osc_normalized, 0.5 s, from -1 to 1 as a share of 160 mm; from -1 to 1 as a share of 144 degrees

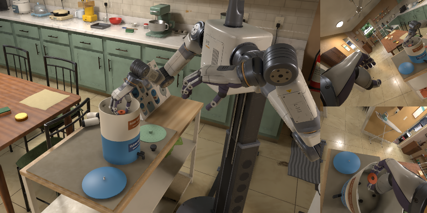R 512 -115 1103, 0 0 -100, 98 19 0, 32, tips 15 24 124, 24 70 125, 6 71 125, -10 41 61, -21 40 55. L 395 429 1432, 30 -28 -91, -66 63 -41, 50, tips 15 -14 125, 21 -79 125, 4 -79 125, -13 -80 121, -27 -82 110. Base. Camera 707 1023 1776, -28 -83 -49, -95 31 3

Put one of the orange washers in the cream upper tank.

[-0.015, -0.004, -0.485, 0.000, 0.000, 0.000, 0.67, -0.003, 0.023, -0.003, 0.002, -0.010, 0.002, 0.000, -0.012, -0.006, 0.000, 0.000, -0.019, -0.003, 0.000, -0.013, 0.000, 0.000, 0.000, 0.000, 0.000, 0.000, -0.04, 0.000, 0.000, 0.000, 0.000, 0.000, 0.000, 0.000, 0.000, 0.000, 0.000, 0.000, 0.000, 0.000, 0.000, 0.000, 0.000, 0.000, 0.000]
